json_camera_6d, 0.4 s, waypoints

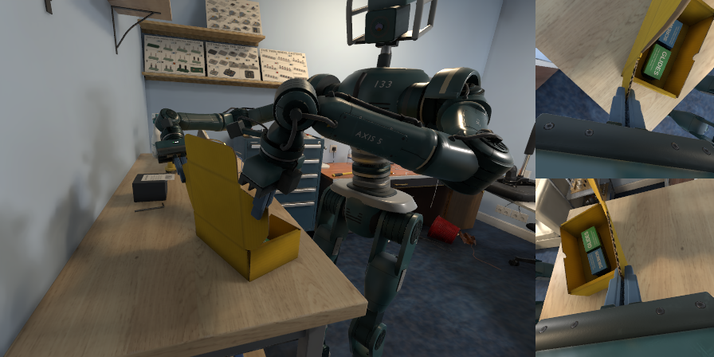R -231 -3 733, 39 84 -38, -87 20 -45, 3. L -15 60 486, -26 79 56, 62 -31 72, 2. Base. Camera 1267, 5 -95 -29
{"right": {"position": [-0.231, -0.003, 0.733], "rotation": [0.301, -0.503, -0.810, -0.871, 0.200, -0.448], "gripper": 0.003}, "left": {"position": [-0.015, 0.060, 0.486], "rotation": [-0.740, -0.536, 0.407, 0.620, -0.308, 0.722], "gripper": 0.002}, "base": [0.000, 0.000, 0.000]}

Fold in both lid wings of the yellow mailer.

{"right": {"position": [-0.202, -0.007, 0.746], "rotation": [0.042, -0.494, -0.868, -0.999, -0.012, -0.042], "gripper": 0.003}, "left": {"position": [0.003, 0.052, 0.513], "rotation": [-0.929, -0.364, 0.068, 0.194, -0.321, 0.927], "gripper": 0.003}, "base": [0.000, 0.000, 0.000]}
